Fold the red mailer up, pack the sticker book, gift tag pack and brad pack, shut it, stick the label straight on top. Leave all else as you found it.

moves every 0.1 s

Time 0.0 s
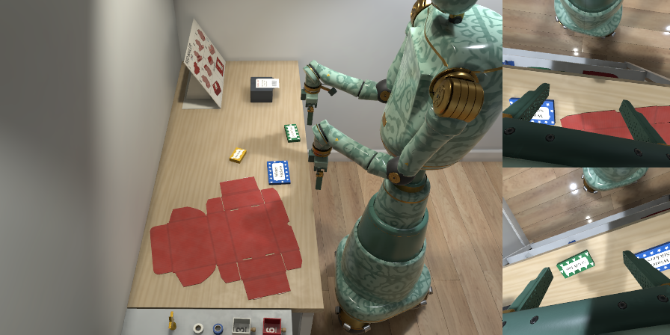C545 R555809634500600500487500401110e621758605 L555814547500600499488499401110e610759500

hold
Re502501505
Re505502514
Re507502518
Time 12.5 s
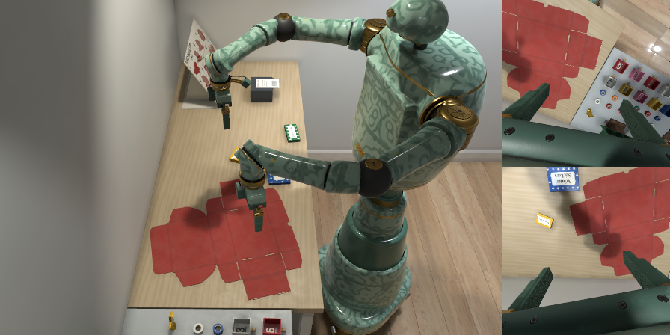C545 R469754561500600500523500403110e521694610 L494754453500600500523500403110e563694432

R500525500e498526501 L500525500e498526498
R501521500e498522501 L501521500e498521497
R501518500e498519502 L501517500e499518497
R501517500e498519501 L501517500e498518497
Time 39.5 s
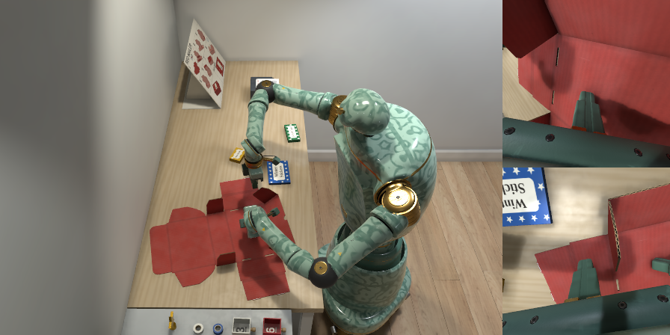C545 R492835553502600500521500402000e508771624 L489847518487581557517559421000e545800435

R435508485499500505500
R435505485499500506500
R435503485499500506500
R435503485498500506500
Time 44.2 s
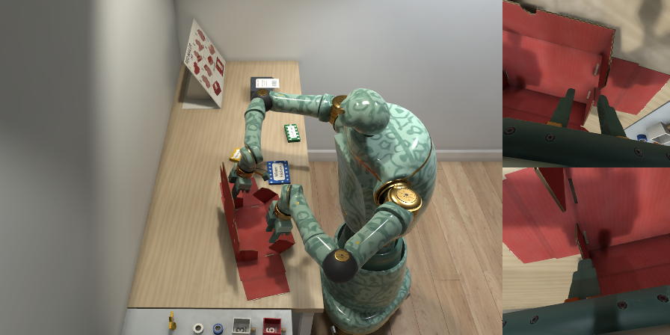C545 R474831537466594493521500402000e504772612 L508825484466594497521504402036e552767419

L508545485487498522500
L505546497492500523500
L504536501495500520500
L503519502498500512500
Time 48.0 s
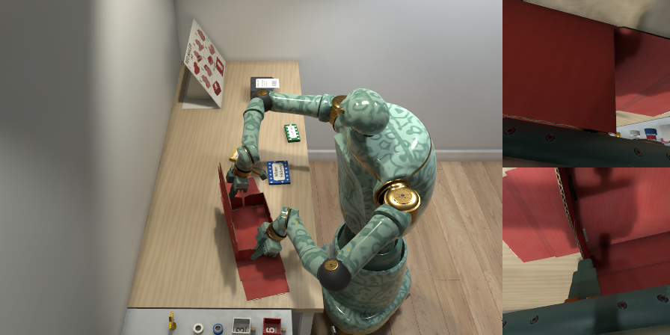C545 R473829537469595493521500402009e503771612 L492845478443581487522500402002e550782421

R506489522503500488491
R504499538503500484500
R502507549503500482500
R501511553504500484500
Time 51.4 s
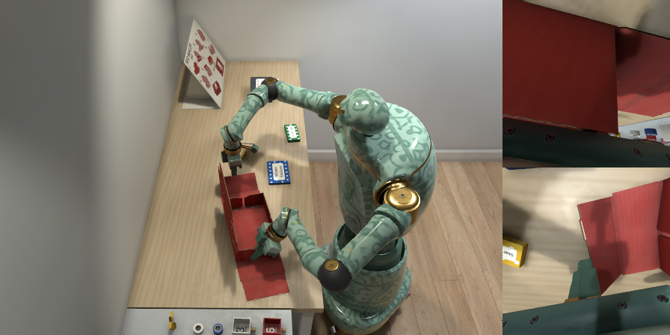C545 R474835573500600501521501402000e512774633 L492845478443581487522500402002e550782421

R500508503
R498514509
R498519512
R497520513
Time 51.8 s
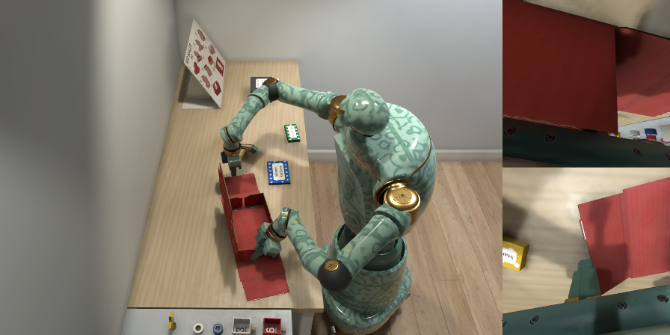C545 R474840576500600500521500402000e514776635 L492845478443581487522500402002e550782421

R497519512
R498517510
R499513505
R500508500
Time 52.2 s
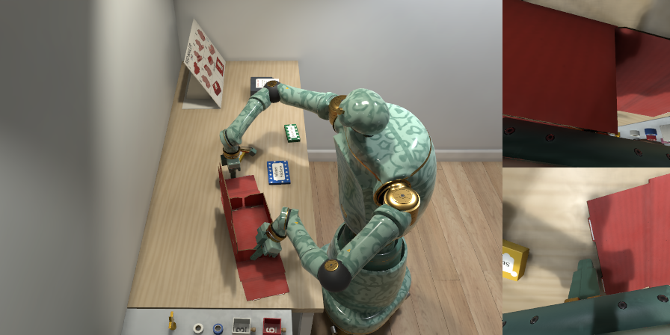C545 R473847580500600500521500402000e515780637 L492845478443581487522500402002e550782421

R501504495496500499500
R502501493491500498500
R502498493483500496500
R502495493477500495500
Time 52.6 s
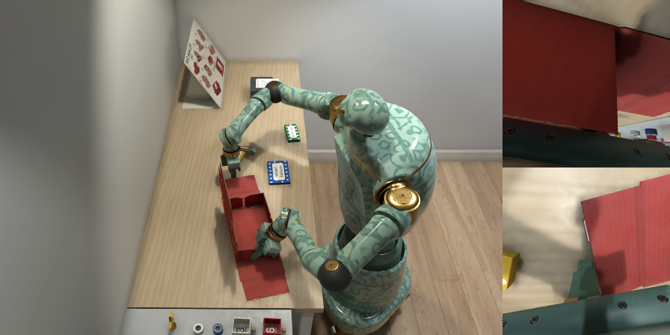C545 R473848578503599487521486403000e518782639 L492845478443581488521500402002e550782421

R501491493477500495500
R501488492479500496500
R502487490482500496500
R502487488483500496500
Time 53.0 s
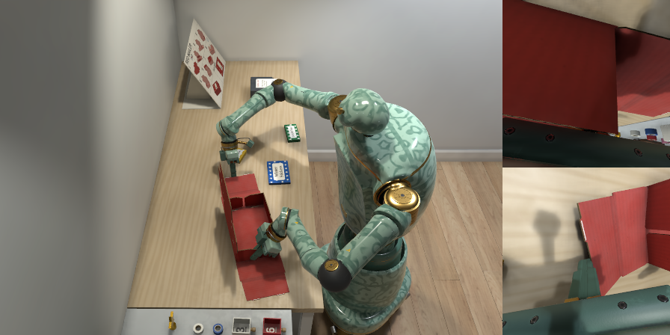C545 R474843575510590458519456412000e523784645 L492845478443581488521500402002e550782421

R503489484482500496500
R504492482482500497500
R504498481484500497500
R504504480488500497500
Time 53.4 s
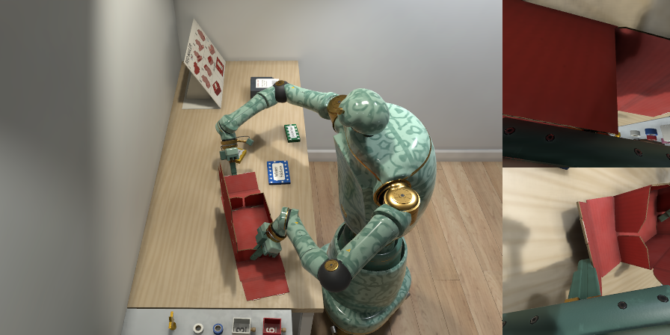C545 R475840568514576437516435426000e525787646 L492845478443581488522500402002e550782421

R504511480491500498500
R504515481494500499500e496509493
R506517480
R506515480499499499500
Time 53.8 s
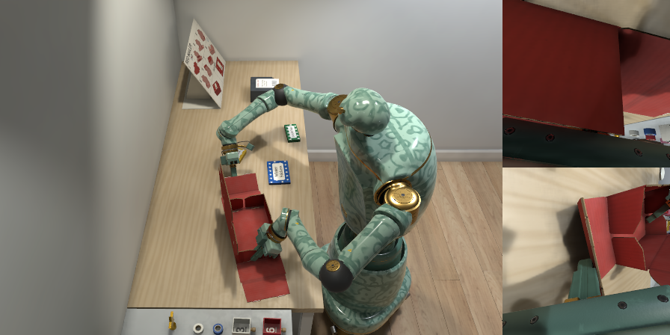C545 R477844562515570430515428432000e524791644 L492845478443581488521500402003e551782421

R502500486498500500500
R503487489496500499500
R503482487495500499500
R503482486495500499520
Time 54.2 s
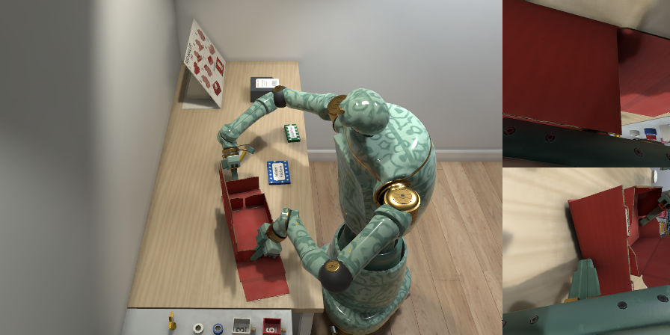C545 R478841558516566427514425435000e523791643 L492844478443581488521500402003e551782420

R503485487
R503488488499499500540
R503491489500499500525
R502492489500500500510
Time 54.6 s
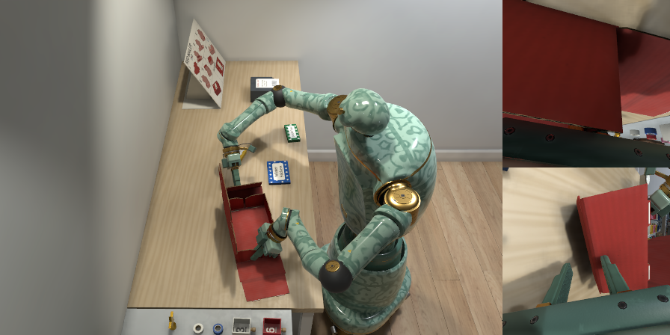C545 R479835553516564425514423437045e522790643 L492844478443581488521500402003e551782420

R503489488
R503485486500500500505
R503487484500503503500
R503491481500507506500
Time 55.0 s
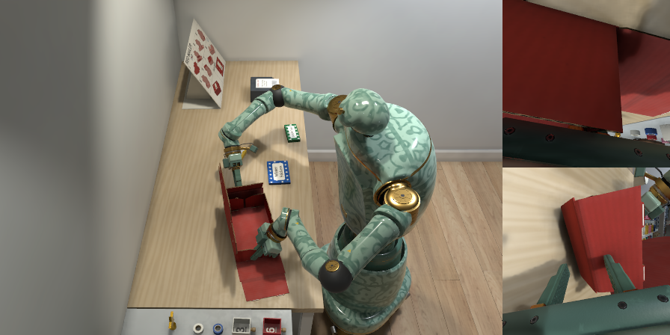C545 R480830547514564425514423437055e521788642 L492844478443581488521500402003e551782421

R504498479501510509500
R504505478502511510508
R505509477505510510500
R505510478509508510506
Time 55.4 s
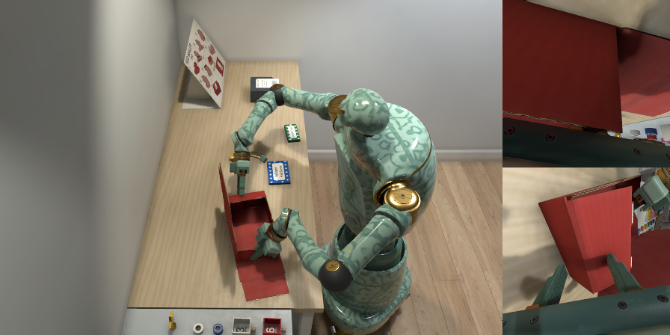C545 R482831538493567426514428433063e520787641 L492844478443581488521500402002e551782421

R504510484516506511500
R503509490521505512500e479485475
R501508494524505512500
R499509497524504512492
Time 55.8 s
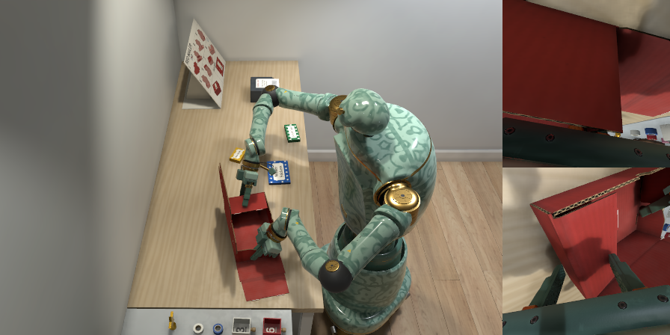C545 R484834532476582447519451415069e512782632 L492844478443581488521500402002e551782421

R498509501523503512500
R498509503522503512488
R498510505519502511500
R498510505516501510490
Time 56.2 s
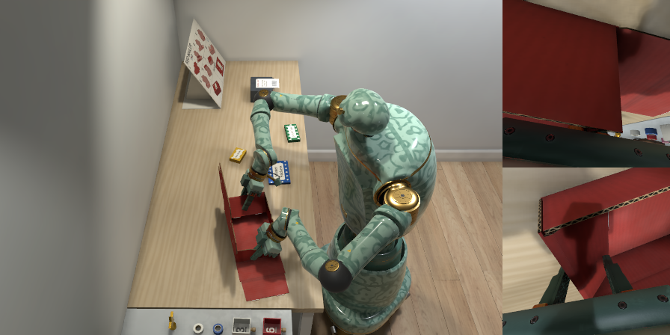C545 R483837533459588475521482404050e506778619 L492844478443581488521500402002e551782421

R497509508514501510490
R497508507511501509490
R497506508506500505483
R498505508502500502469
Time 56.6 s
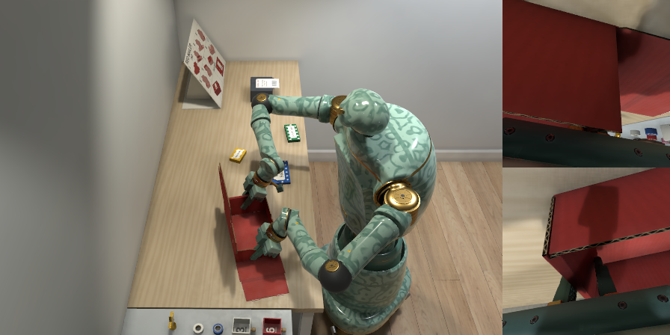C545 R482840536448585488522499402025e504778613 L492844478443581488521500402002e550782421

R498503508501500500500 L501506501
R498502507
R498502506
hold
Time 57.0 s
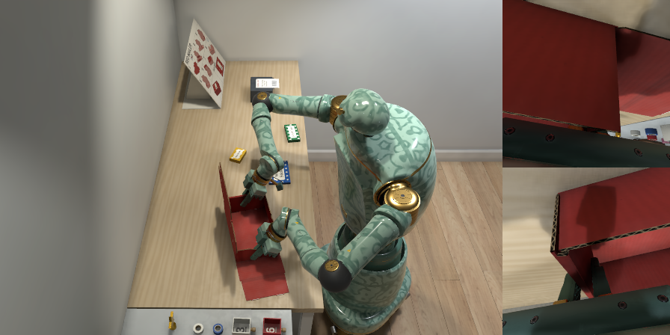C545 R482839537448585486521497402014e505778615 L492844478443581488521500402002e550782421

hold
hold
hold
R499504501501499499497
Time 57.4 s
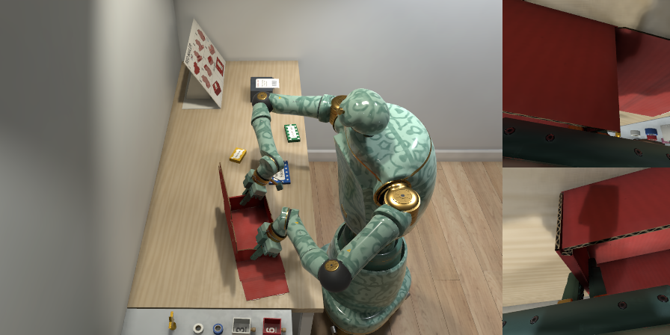C545 R482839538448585489521500402009e504777615 L492844478443581488521500402002e550782421

R499506501
R499510501
R499514500500500499507
R499519501
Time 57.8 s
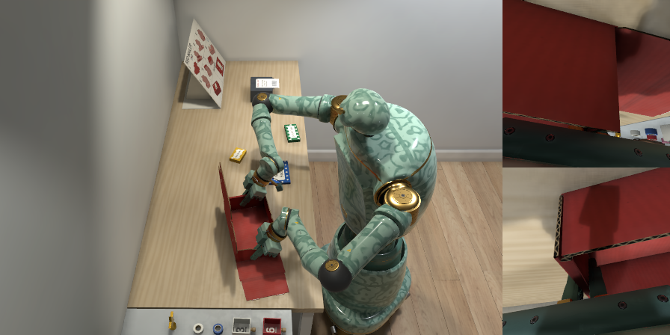C545 R482841538448585489521500402009e504778614 L492844478443581488521500402002e550782421

R499520501500499499507
R499520500
R500518500
R499517501
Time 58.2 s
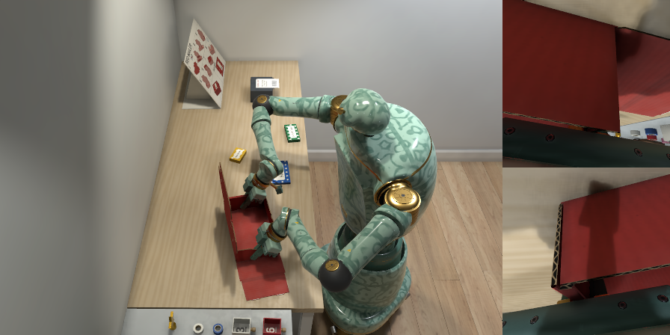C545 R482845538449586489521500402010e505781614 L492844478443581488521500402002e550782421

R499517501
R498517500
hold
hold
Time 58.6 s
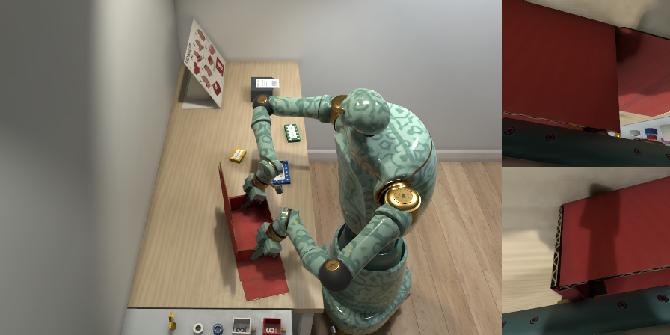C545 R482845538450586490521500402009e505781614 L492844478443581488521500402002e550782421

hold
hold
R498514500 L500502500500500501528
R498512500 L500497500
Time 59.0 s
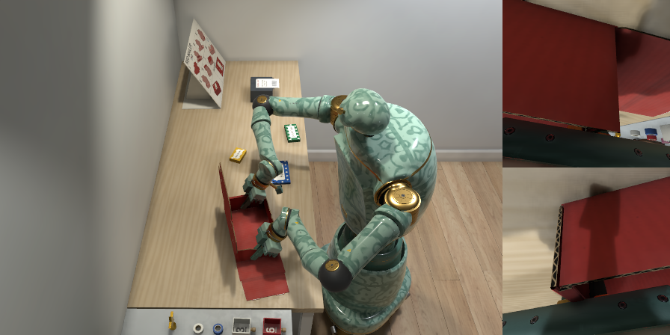C545 R482845538450586490521500402009e504781614 L492844478443581488521500402020e550782421

L500489500
L500480500500500500500
L502469500501500494500
L504462497502500488470
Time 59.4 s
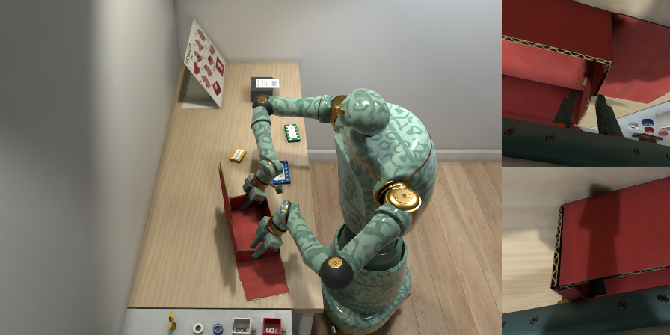C545 R482845538450586490521500402009e504781614 L493834478447584489521500402030e551776420

L506464485503500479500
L509473471505500471500
L511488458507500468500
L512504449507500469500
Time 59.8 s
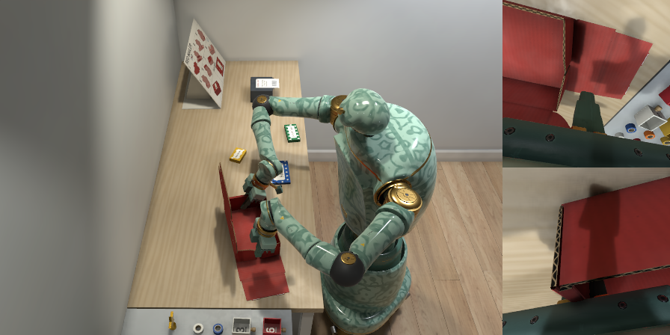C545 R482845538451586490521500402009e505781614 L498825464484599496521500402000e555766416

L512517446505500478500
L511524446503500488500
L510530448
L509533452500499498500
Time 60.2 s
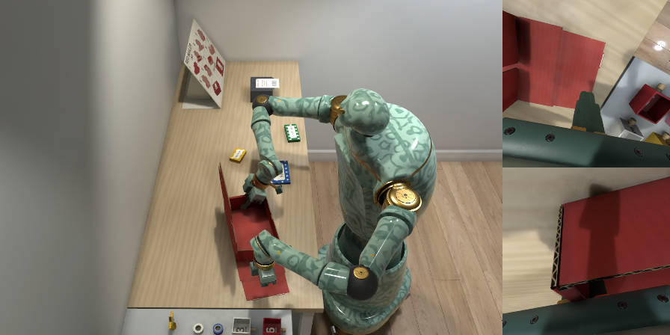C545 R482845538451586490521500402009e505781614 L503836442500600501521501402000e564771409

L506534469
L502533486499500500500
L500525497
L499515501
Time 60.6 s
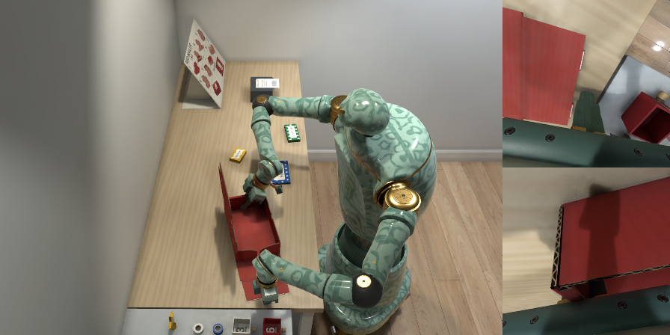C545 R482845538451586490521500402009e505781614 L504847436500600500521500402000e568777407

L498508503
L498505505
L497503508
R498512500499500503500 L497503512
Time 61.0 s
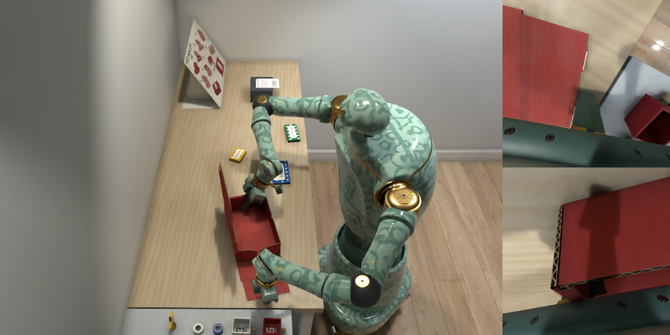C545 R482845538451586490521501402009e505781614 L504848438500600499521499402000e567778407

L497503510
hold
hold
L498498504
L498491505
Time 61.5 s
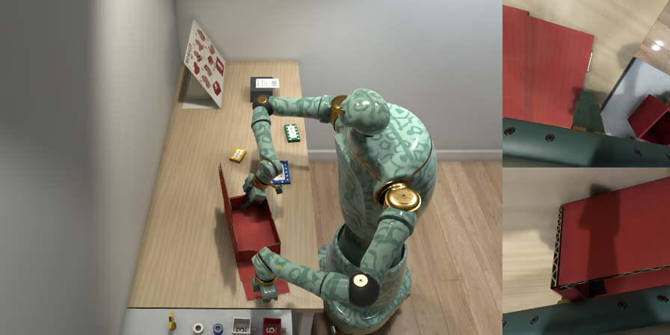C545 R482845538451586490521500402009e505781614 L504848439500600499521499402000e566778408

L498485506
L498483508
L497483511
L497483513
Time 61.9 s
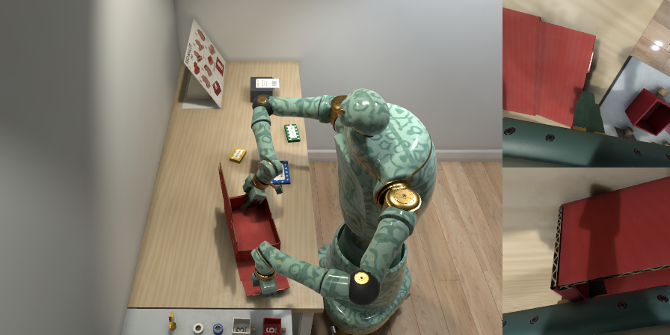C545 R482845538450586490521500402009e505781614 L503841440500600499522499402000e565775408

L496483515
L496485516
L497491512
L498498507
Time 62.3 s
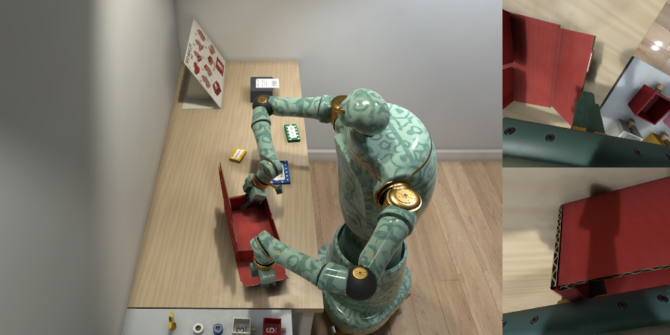C545 R482845538451586490521500402009e505781614 L502835444500600499522499402000e564771409

hold
hold
L500508497
L501515490
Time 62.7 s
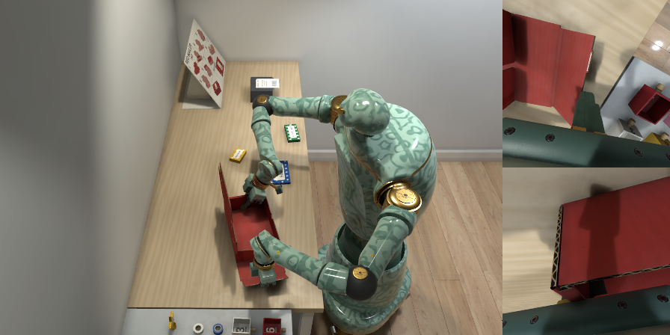C545 R482845538451586489521500402009e505781614 L502835444500600499522499402000e564772409

L502520487
L502521488
L502520488
L502518490
